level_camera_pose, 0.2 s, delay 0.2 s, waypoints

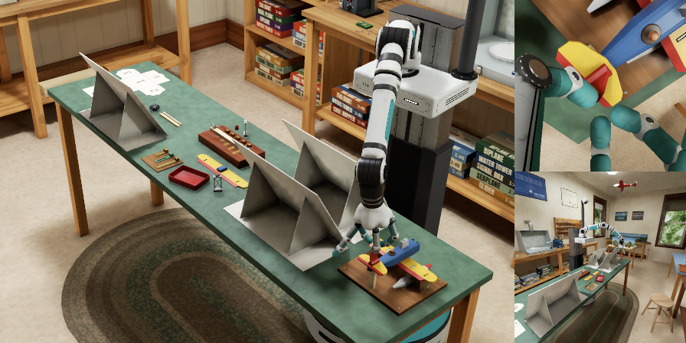R 334 1233 1578, 13 99 1, 58 -6 -81, 18, tips 0 -17 133, 111 -36 131, 10 14 132, -10 14 133, -112 -36 130. Base. Camera 1395, 0 53 85, 100 0 0
R583808645513599501558494419018t500500500i500500500m500500500r500500500l500500500 B500500500

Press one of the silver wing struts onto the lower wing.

R572796657514599501559492420018i502500499r501500499l499500500
